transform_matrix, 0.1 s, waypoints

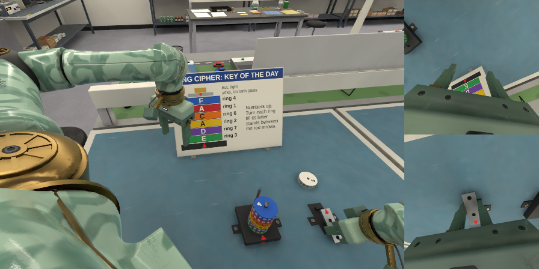R 533 -26 24, 19 29 -94, -85 53 -1, 27. L 340 417 190, 0 -1 -100, -18 98 -1, 70. Base. Head 48 42. Camera 119 62 570, 50 54 -67, 74 -68 0
right matrix: -0.492 -0.851 0.186 0.533 -0.800 0.525 0.291 -0.026 -0.345 -0.005 -0.939 0.024; gripper: 0.027
left matrix: -0.983 -0.185 -0.004 0.340 -0.185 0.983 -0.007 0.417 0.005 -0.006 -1.000 0.190; gripper: 0.070
base: 0.000 0.000 0.000
head: 0.829 0.740

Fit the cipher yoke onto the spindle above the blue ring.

right matrix: -0.500 -0.846 0.184 0.533 -0.797 0.533 0.284 -0.026 -0.338 -0.004 -0.941 0.024; gripper: 0.000
left matrix: -0.983 -0.184 -0.006 0.341 -0.184 0.983 -0.009 0.417 0.008 -0.008 -1.000 0.190
head: 0.819 0.746
